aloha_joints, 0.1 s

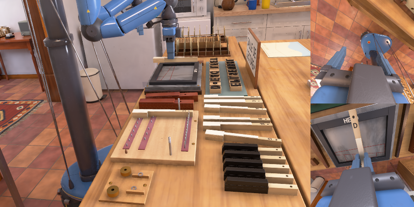R joints 5 -9 120 0 -112 15, 367 -242 989, -1 0 -100, -34 -94 0, 14. L joints 21 -17 131 0 -114 -21, 300 300 1009, 0 0 -100, 0 -100 0, 94. Torso joints 830. Base. Camera 136 -1322 1294, 12 89 -43, 98 -17 -9
[0.367, -0.293, 2.287, 0.003, -1.993, -0.368, 1.00, 0.095, -0.154, 2.101, 0.003, -1.956, 0.258, 0.14, 0.830, 0.000, 0.000, 0.000]

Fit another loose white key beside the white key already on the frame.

[0.363, -0.297, 2.292, 0.002, -1.993, -0.365, 1.00, 0.100, -0.156, 2.104, 0.004, -1.955, 0.253, 0.10, 0.830, -0.013, -0.033, -0.001]
